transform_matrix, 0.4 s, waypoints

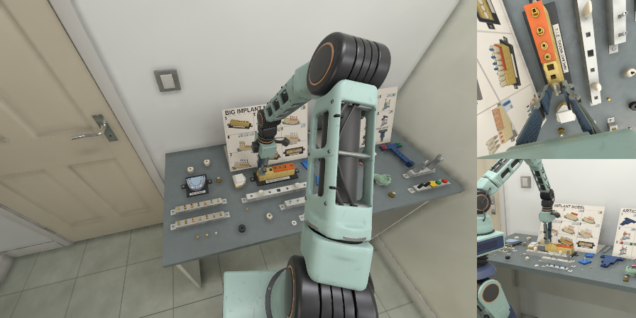R 538 13 76, 0 0 -100, -98 -21 0, 27. Base. Camera -1 133 741, 67 -2 -74, -3 -100 0
matrix: 0.214 -0.977 0.002 0.538 -0.977 -0.214 0.002 0.013 -0.002 -0.003 -1.000 0.076; gripper: 0.027
base: 0.000 0.000 0.000

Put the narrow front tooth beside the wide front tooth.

matrix: 0.213 -0.977 0.002 0.539 -0.977 -0.213 0.002 0.013 -0.002 -0.002 -1.000 0.083
